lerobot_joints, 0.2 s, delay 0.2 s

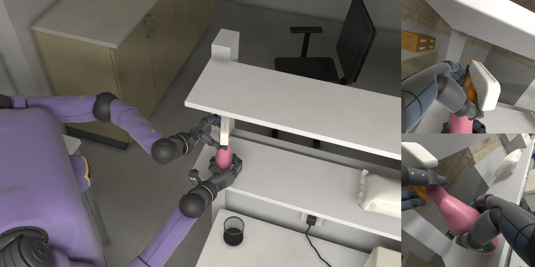R joints 30 5 -21 90 -154 34 -105, 614 -49 92, 40 90 -16, 92 -40 0, 45, tips 17 11 106, 26 71 107, 7 71 107. L joints 80 -3 -80 76 3 -98 150, 614 -37 193, 84 -30 -46, -40 -90 -14, 66, tips 17 0 106, 26 -81 107, 7 -81 107. Torso joints 734. Camera 213 -823 1143, 27 63 -73, 91 -41 -2
{"right_j1.pos": 29.6, "right_j2.pos": 5.2, "right_j3.pos": -21.2, "right_j4.pos": 90.4, "right_j5.pos": -154.1, "right_j6.pos": 33.5, "right_j7.pos": -104.6, "right_grip.pos": 54, "right_thumb_x.pos": 16.6, "right_thumb_y.pos": 10.7, "right_thumb_z.pos": 105.6, "right_index_x.pos": 26.3, "right_index_y.pos": 70.9, "right_index_z.pos": 106.6, "right_middle_x.pos": 7.2, "right_middle_y.pos": 70.9, "right_middle_z.pos": 106.6, "left_j1.pos": 80.1, "left_j2.pos": -3.5, "left_j3.pos": -79.9, "left_j4.pos": 75.6, "left_j5.pos": 3.1, "left_j6.pos": -97.6, "left_j7.pos": 150.5, "left_grip.pos": 79, "left_thumb_x.pos": 16.9, "left_thumb_y.pos": 0.3, "left_thumb_z.pos": 105.6, "left_index_x.pos": 26.3, "left_index_y.pos": -80.8, "left_index_z.pos": 106.6, "left_middle_x.pos": 7.2, "left_middle_y.pos": -80.8, "left_middle_z.pos": 106.6, "t1.pos": 733.9}

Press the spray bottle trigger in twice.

{"right_j1.pos": 29.6, "right_j2.pos": 5.2, "right_j3.pos": -21.2, "right_j4.pos": 90.5, "right_j5.pos": -154.1, "right_j6.pos": 33.5, "right_j7.pos": -104.5, "right_grip.pos": 36, "right_thumb_x.pos": 20.8, "right_thumb_y.pos": 38.9, "right_thumb_z.pos": 99.5, "right_index_x.pos": 26.3, "right_index_y.pos": 50.9, "right_index_z.pos": 101.8, "right_middle_x.pos": 7.2, "right_middle_y.pos": 59.0, "right_middle_z.pos": 104.6, "left_j1.pos": 81.0, "left_j2.pos": -4.0, "left_j3.pos": -81.6, "left_j4.pos": 75.2, "left_j5.pos": 4.3, "left_j6.pos": -97.7, "left_j7.pos": 152.1, "left_grip.pos": 35, "left_thumb_x.pos": 17.8, "left_thumb_y.pos": -27.5, "left_thumb_z.pos": 104.6, "left_index_x.pos": 26.3, "left_index_y.pos": -61.9, "left_index_z.pos": 105.2, "left_middle_x.pos": 7.2, "left_middle_y.pos": -70.9, "left_middle_z.pos": 106.7, "t1.pos": 734.5}
